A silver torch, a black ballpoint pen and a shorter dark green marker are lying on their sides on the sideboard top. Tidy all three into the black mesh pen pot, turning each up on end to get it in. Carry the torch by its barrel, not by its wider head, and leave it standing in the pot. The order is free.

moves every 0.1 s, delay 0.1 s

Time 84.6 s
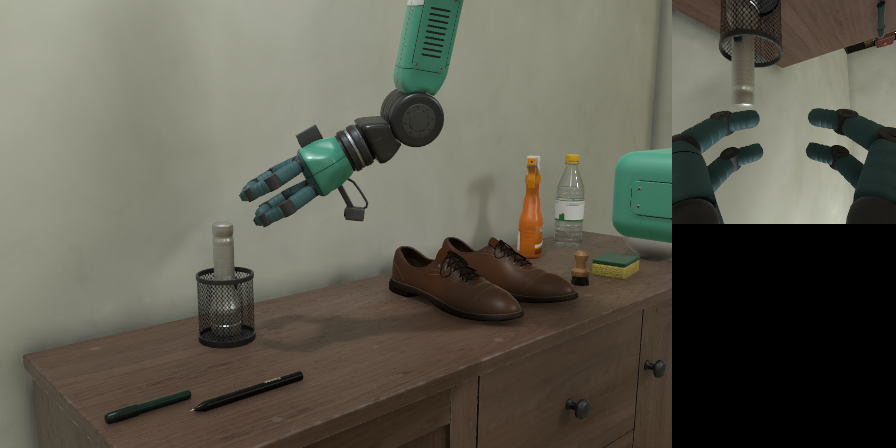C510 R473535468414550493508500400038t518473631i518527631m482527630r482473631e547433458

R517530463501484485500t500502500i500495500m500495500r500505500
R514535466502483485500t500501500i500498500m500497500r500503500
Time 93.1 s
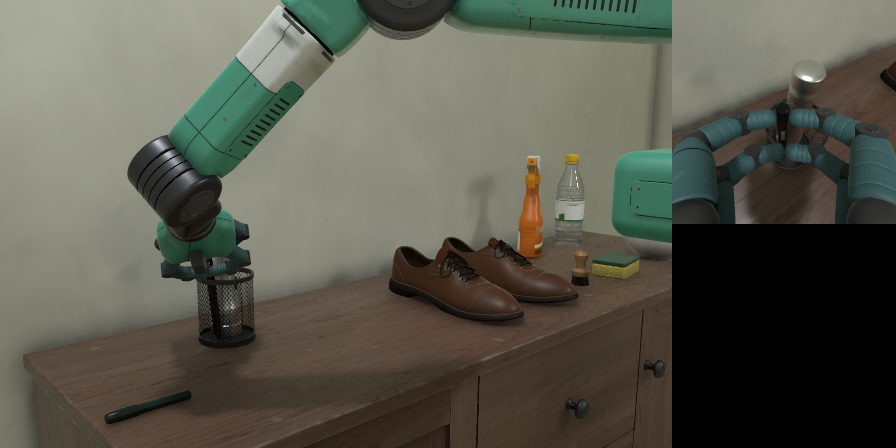C510 R458554473497554584599488511012t519485630i518513631m482509630r482492630e518472416

R500497495497499503500i500503500m500507501
R500496491495498507500
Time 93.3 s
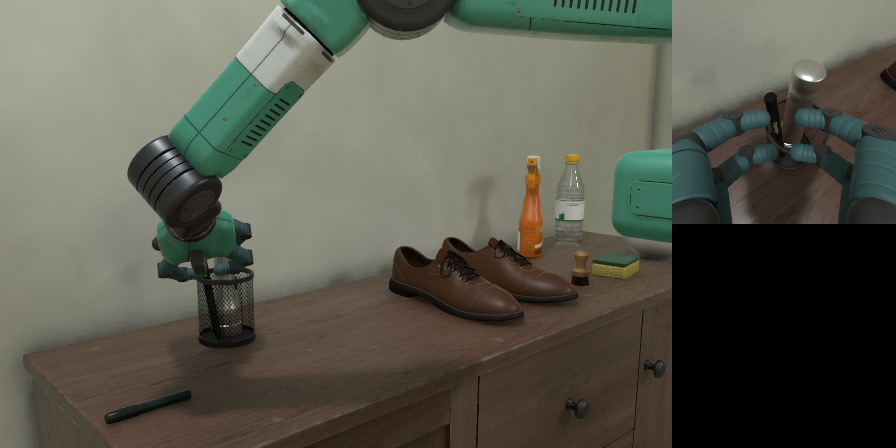C510 R458554473497554584599489511022t519480631i518519631m482515630r482485630e518472416

R500496487492497510500
R501498483489497513500m500501500r500499500
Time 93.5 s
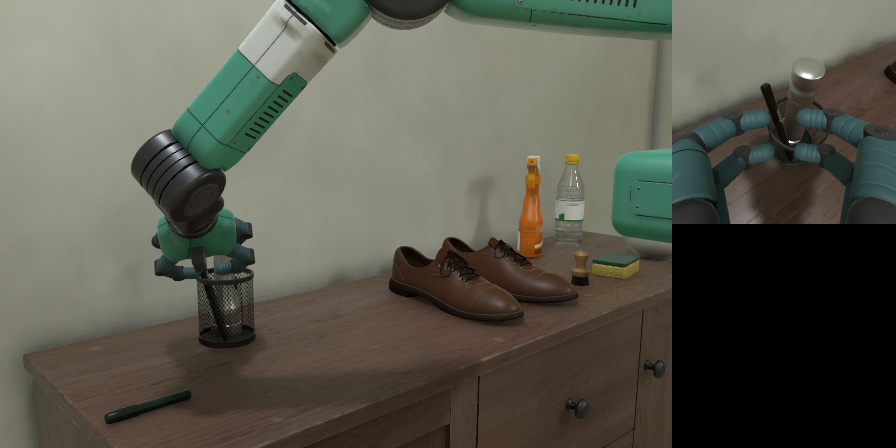C510 R458553471494556583599493513022t519481630i518519631m482517630r482482630e519468416

R500500481486498514500
R500503480485499515500
